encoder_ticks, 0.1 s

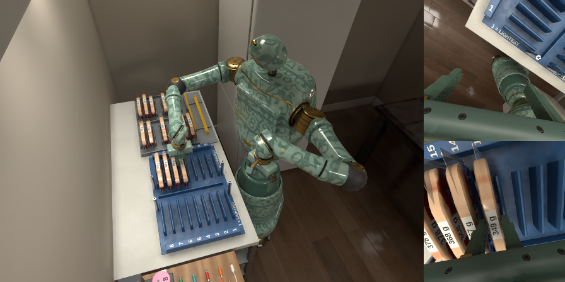R joints 88 23 -92 88 -128 102 -36, 496 -86 94, 0 0 -100, -94 35 0, 26. L joints 112 68 -90 131 145 -120 105, 343 276 245, 0 0 -100, 0 -100 0, 110. Torso joints 370. Base. Camera 863 689 1131, -40 -56 -72, -82 58 0
3054,2305,997,3048,589,3213,1644,26,3323,2820,1019,3539,3703,684,3242,110,370,0,0,2048

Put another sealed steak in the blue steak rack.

3105,2324,1005,3077,616,3254,1631,26,3323,2820,1019,3540,3703,684,3243,110,370,0,0,2048
